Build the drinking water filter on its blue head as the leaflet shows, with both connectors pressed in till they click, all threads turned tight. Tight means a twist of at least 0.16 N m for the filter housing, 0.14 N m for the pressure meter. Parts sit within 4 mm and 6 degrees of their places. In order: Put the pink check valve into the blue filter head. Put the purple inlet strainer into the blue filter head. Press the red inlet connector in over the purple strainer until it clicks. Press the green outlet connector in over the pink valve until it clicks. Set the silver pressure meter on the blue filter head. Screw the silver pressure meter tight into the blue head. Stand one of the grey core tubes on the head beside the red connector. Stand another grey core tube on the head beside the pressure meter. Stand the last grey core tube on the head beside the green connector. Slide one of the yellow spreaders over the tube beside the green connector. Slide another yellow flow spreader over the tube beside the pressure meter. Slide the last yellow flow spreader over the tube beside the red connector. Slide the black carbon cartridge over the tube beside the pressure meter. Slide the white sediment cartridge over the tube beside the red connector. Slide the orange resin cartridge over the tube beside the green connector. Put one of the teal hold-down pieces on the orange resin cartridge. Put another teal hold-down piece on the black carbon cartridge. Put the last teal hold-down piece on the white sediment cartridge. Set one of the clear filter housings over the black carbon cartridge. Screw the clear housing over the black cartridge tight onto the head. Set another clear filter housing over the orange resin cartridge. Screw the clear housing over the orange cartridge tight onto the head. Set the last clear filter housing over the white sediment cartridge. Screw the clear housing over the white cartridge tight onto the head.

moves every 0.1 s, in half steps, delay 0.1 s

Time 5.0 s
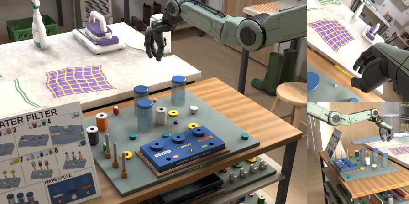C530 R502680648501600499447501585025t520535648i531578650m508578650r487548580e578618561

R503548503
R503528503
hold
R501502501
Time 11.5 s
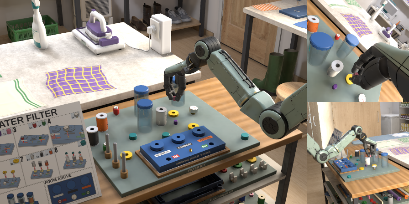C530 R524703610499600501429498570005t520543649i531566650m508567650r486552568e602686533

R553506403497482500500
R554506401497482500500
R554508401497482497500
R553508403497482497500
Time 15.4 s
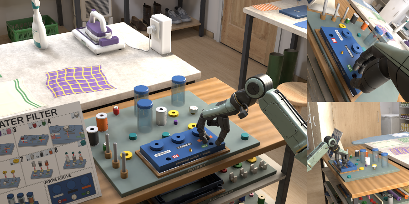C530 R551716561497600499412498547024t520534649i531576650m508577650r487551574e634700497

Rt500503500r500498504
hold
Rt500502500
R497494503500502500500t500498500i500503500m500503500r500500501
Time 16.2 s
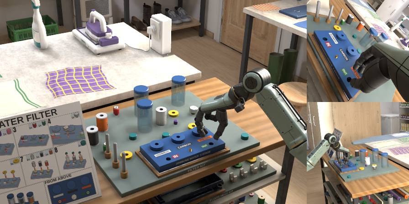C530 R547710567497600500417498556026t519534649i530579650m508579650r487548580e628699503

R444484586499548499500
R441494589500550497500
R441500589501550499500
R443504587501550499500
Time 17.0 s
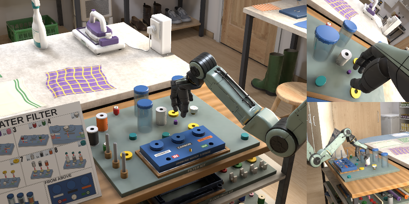C530 R524712603500600499474501596026t519534649i530579650m508579650r487548580e598687526

R486534520501512501500
R496526507
R501516501
hold
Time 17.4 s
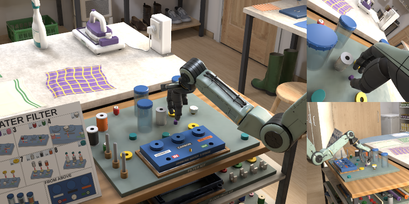C530 R522717606500600499479501598026t519534649i530579650m508579650r487548580e597686526

hold
hold
R500514500
R501528499t500502500i500498500m500498500
R501530499t500503500i500499500
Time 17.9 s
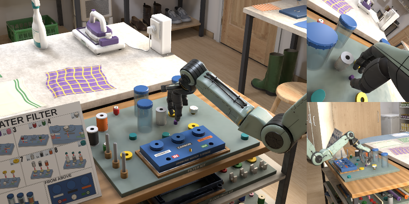C530 R522719606500600500479500598026t519534649i530579650m508579650r487548580e598687526

R500524500t500507499i500497499m500497499r500500498
R500516500t500502500i500497500m500497500r500501500
R500508500t500503500i500496500m500495500r500500501
R500504500i500497500r500500501
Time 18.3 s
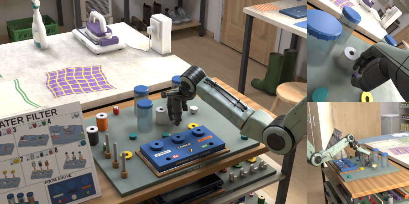C530 R522724606500600500479500598018t519538648i530576650m508575650r487549579e598687525

Ri500499500m500499500
Rt500506499i500498500m500498499r500500498
Rt500502500m500498500r500499500
Rt500503500i500496500m500495500r500500501
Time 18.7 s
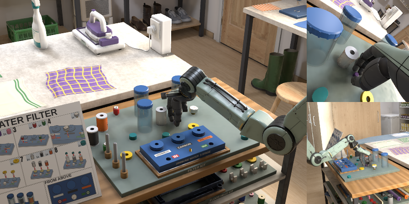C530 R522724606500600500479500598011t520542648i530573650m508572649r487549579e599687525

Rt500503500i500496500r500500501
Rt500499500i500495500m499500500
Ri500495500m500501500
Rt500503499i500499499m500498499
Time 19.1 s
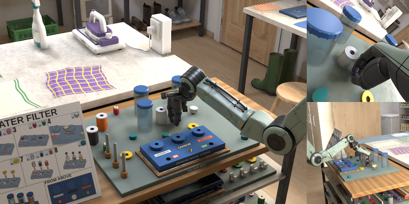C530 R522724606500600500479500598009t519541649i531569650m508570650r487548580e599687525

Rt501509498i500499499m500495499r500500497
Rt501506499i500502500m500497499r500500496
Rt500506499i499500500m500497499
Ri499498499m500496498r500500496
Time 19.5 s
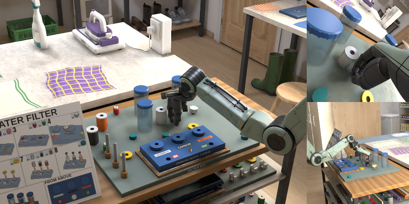C530 R522724606500600500479500598007t520543648i531569650m508569650r487548577e599687525

Rt500506498
Rr500500497
Rt500507498r500501497
R501494499r500501497
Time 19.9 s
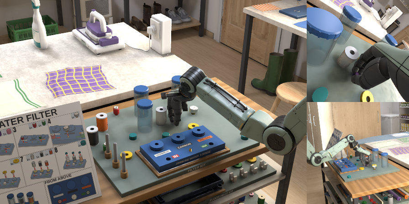C530 R522724606500600500479500598006t520544648i530568649m508569650r487548573e599687525

R501474496m499495498r500501497
R503454486i500497499r500501497
R510446459
R516448428t500508498m500495498r500501498
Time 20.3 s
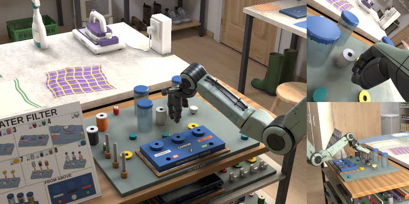C530 R522717603499600500479500598006t520544648i531568649m508569650r487550569e599688524

R516460405t500509497r500502499
R511474394
R502484391500500497500t499508497m500494497
R495490390i499497499
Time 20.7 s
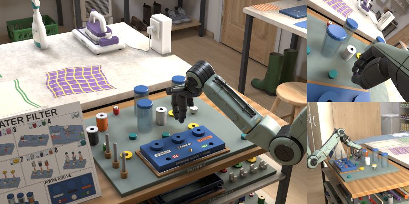C530 R525709582499600501479499598005t520544648i531568649m508569650r487552567e603692513

R487496390
R480500391
R470500395
R464502401
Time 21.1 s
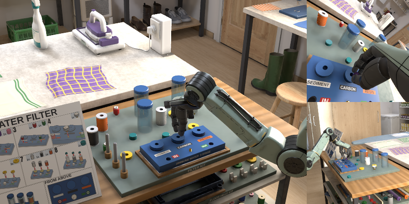C530 R522708558500600501479499598005t520544648i531568649m508569650r487552568e604694505

R464506415
R467508432
R475510452
R483510472
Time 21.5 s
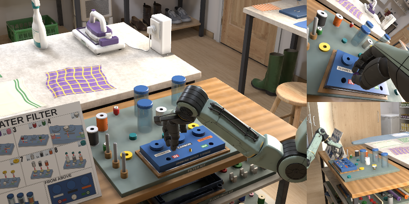C530 R515709541500600501479499598005t520544648i531568649m508569650r487552568e600693500

R493508487
hold
hold
R500500500
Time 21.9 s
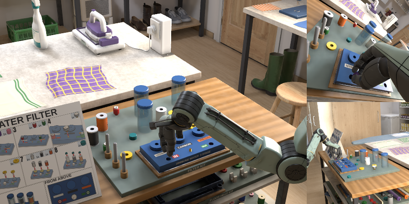C530 R513711538500600501479500598005t520544648i531568649m508569650r487552568e600693499

R500502500
R497510500501500499500
R497518500504500496500
R497520500
R497516500
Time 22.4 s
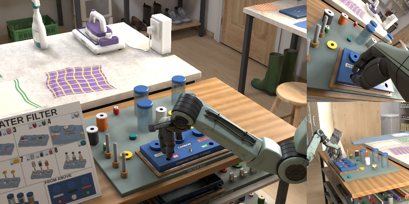C530 R513713539502600502479498598005t520544648i531568649m508569650r487552568e600693499

R500514500
R501512499
hold
R500504500
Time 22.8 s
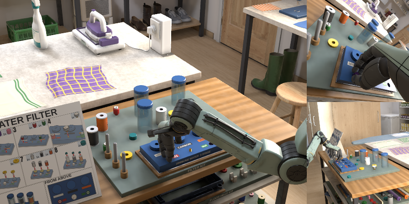C530 R513716538502600502479498598005t520544648i531568649m508569650r487552568e601693499

hold
hold
R500500500
hold
hold
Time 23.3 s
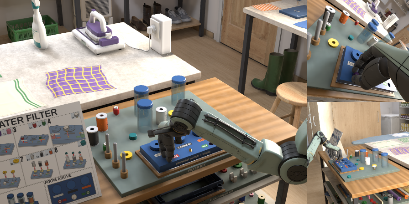C530 R513716538502600502479498598005t520544648i531568649m508569650r487552568e601693499

hold
Rt499505499i500499500m500496499
Rt500501500i500499500m500499500
Rt500499500i500501500m500501500
hold
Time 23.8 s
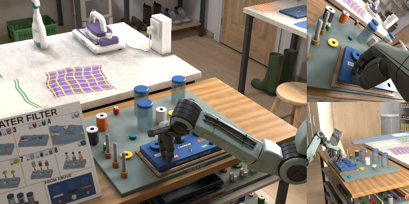C530 R513716538502600502479498598007t520543648i531568650m508570651r487552568e601693499

Rt500499500i500501500
Rt500498500i500501500m500501500
Rt500495500i500505500m500504500
Rt500494500i500505500m500505500
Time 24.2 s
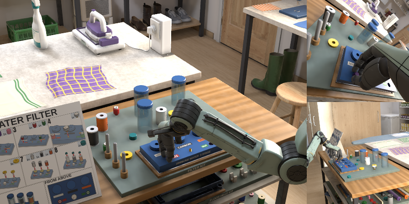C530 R513716538502600502479498598011t520542648i531571650m508572650r487552568e601693499

Rt500494500i500503500
Rm500501500
Rt500499500m500500499r500498503
Rt500501500r500498505
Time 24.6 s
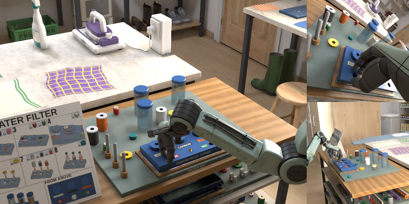C530 R513716538502600502479498598020t520536648i531574650m508575650r487551568e601693499

hold
Ri500501500m500501500r500499505
Rr500499506
R497492503r500499505
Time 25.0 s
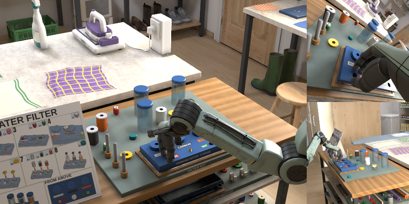C530 R513716538502600502479498598019t520537648i531575650m508576649r487549575e601693499

R493474507r500499504
R481460518500496500500t500496500i500505500m500504500
R462458541500492500500t500493500i500507500m500506500
R442464560500488500500
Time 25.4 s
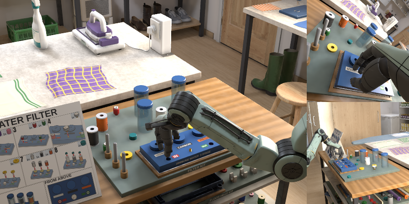C530 R508709543502600502476498597027t520534648i531579650m508579649r487548579e595690501

R433474572500486500500
R433482577499484501500
R434488582499484501500
R437492584500484503500
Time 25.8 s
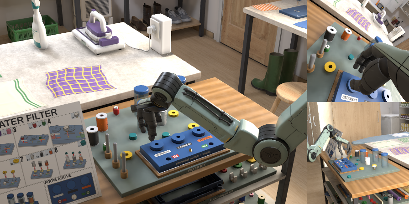C530 R495705557502600501466500594032t520530648i531582650m508582650r487548579e585685508

R441496586500482503500
R444498589500482503500
R446500590500484503500
R450500592500484503500
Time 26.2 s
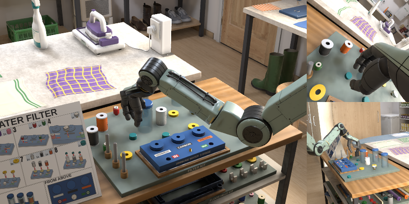C530 R482704577502600501454500589033t520530648i531582650m508582650r487548579e575675519

R453502594501484504500
R458504592501484504500
R467506580500486503500
R473506572500490503500
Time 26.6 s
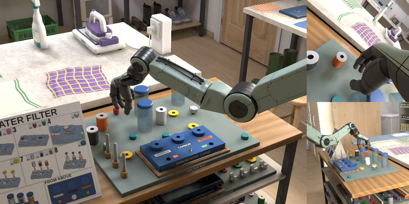C530 R471705599502600500443501582033t520530648i531582650m508582650r487548579e566659535

R478508561500492503500
R486508542501492504500
R490508532501494504500
R491508528501496501500
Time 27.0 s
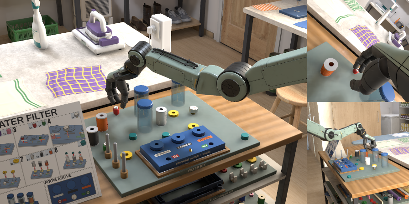C530 R467706609500600500438500579033t520530648i531582650m508582650r487548579e562649542

R491506531500496500500
R490508530500496500500
R491506528500496503500
R496508521500496503500
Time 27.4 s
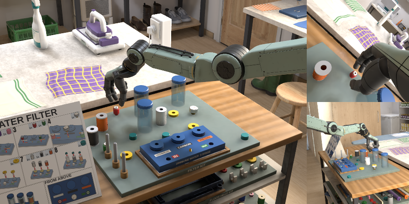C530 R466708616500600500436500577033t520530648i531582650m508582650r487548579e558635548

R500506511e487444515
Re494474506
hold
R499500501
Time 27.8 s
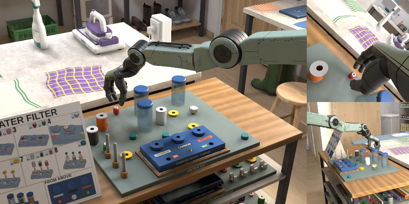C530 R466709617500600500435500576033t520530648i531582650m508582650r487548579e557628550

hold
hold
hold
R501500501e507518496
R504500501e511538494 B501500503
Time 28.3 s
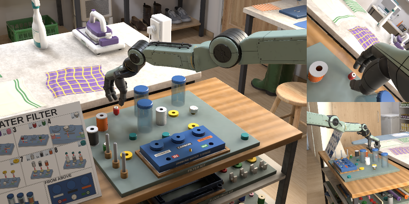C530 R465709618500600500435500576033t520530648i531582650m508582650r487548579e557629550

R507500501e516542490 B503500506
R510500502e514540492 B504500509
R514502503500502500500 B505500511
R520502506500504500500 B506500513
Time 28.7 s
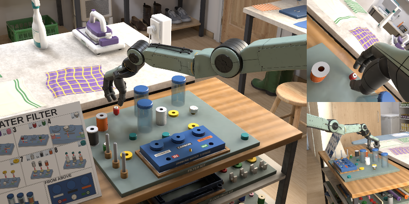C530 R464709616500600500434500575033t520530648i531582650m508582650r487548579e558638548

R527500511500504500500 B507500515
R531500515500506500500 B508500517
R533500519500506500500 B509500518
R535500522500506500500 B510500519
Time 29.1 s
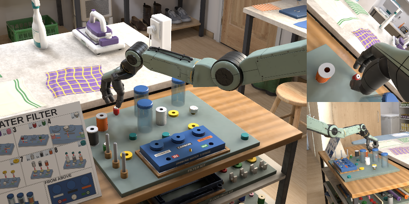C530 R462709613499600500433499574033t520530648i531582650m508582650r487548579e559647547

R539502524499506498500 B510500520
R542500525499508498500 B510500521
R544500529502508499500 B509500520
R543500530502508499500 B509500520
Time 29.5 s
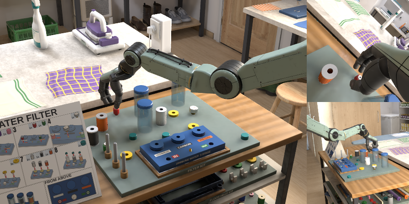C530 R461709612499600500433500574033t520530648i531582650m508582650r487548579e559654547

R544500529500508500500 B509500519
R542500531500508500500 B509500518
R539500531500506500500 B508500516
R538500530500506500500 B507500514
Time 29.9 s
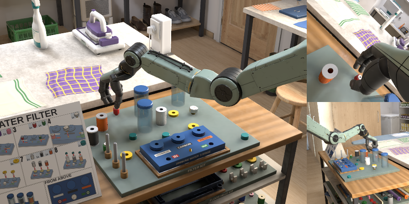C530 R462709612499600501433499574033t520530648i531582650m508582650r487548579e559658548

R535500527499506498500 B506500512
R530500524499506498500 B504500510
R521498522500506500500 B503500507
R519500519 B502500504
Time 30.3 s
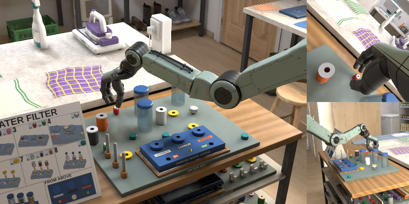C530 R463709614500600500433500575033t520530648i531582650m508582650r487548579e559662549

R516498518500502500500
R512500516500502500500
R509500511500502500500
hold
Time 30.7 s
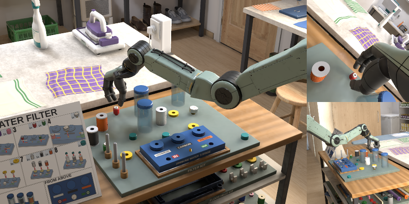C530 R465709617499600500435499576033t520530648i531582650m508582650r487548579e561662551

R501500502
hold
hold
R499500503
R494508518500498500500
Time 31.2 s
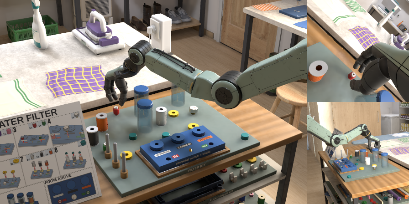C530 R466709618500600500435500576033t520530648i531582650m508582650r487548579e560662551

R488516531500494500500
R490524525
R497530511
R501520502
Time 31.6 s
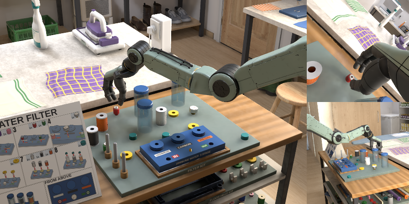C530 R464713623500600500433500574033t520530648i531582650m508582650r487548579e559657554

hold
R499500498
hold
R500504500
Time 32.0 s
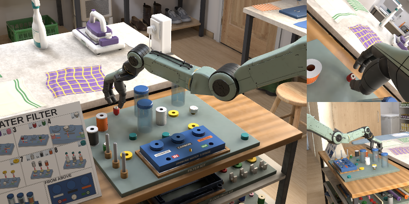C530 R464715623500600500433500574033t520530648i531582650m508582650r487548579e559657554

R500514500
R501528497m500499500
R499528498i500501500m500500501
R500524500t500506499i499497499m500497499r500500499
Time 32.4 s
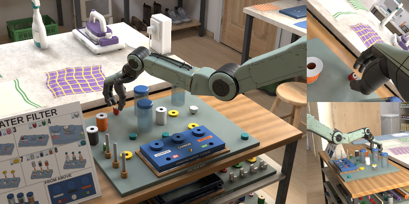C530 R464718623500600500433500574033t520530648i531582650m508582650r487548579e559657554

R500514500t500500501i500500501m500499500r500500501
R500508500t500502501i500497501m500496500r500500501
R500504500t500502501i500497501
Rt500508499i500496499m500496499r500500499
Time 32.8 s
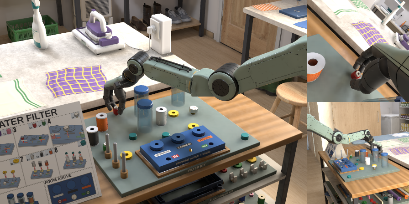C530 R464722622500600500433500574028t520532649i531580650m508579650r487548580e558657554

Rt502520494i499490497m499491496r500500497
Rt500501500i500496500m500498500r500501500
Rt499496501i500502501m500501501r500500501
Rt500508498i499497499m500496499r500500499
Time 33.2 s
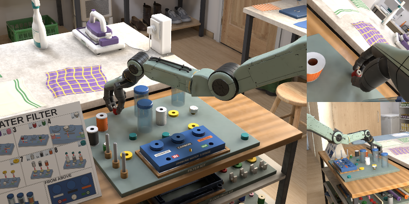C530 R464722623500600500433500574018t520538648i531575650m508576649r487549579e558657554

Rt502522493i499491497m500490496r500500496
Rt503526491i499487496m499487495
Rr500500497
Ri498487496m499487495r500500497
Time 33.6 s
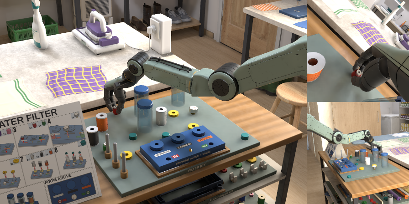C530 R464722622500600500433500574014t520541647i531574649m508574649r487549575e558657554

Rt502524491r500500497
Rt502525490i497486495r500501497
Rt502526490m500488495r500501497
Rr500501497
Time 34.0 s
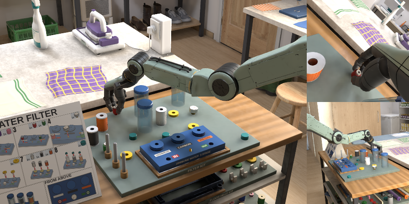C530 R464722622500600500433500574014t520541647i531574649m507573649r487549572e558657554

R502488499t502527489i498485495m500487494r500501497
R501466494
R505452481500496500500
R511452460499492498500r500501499
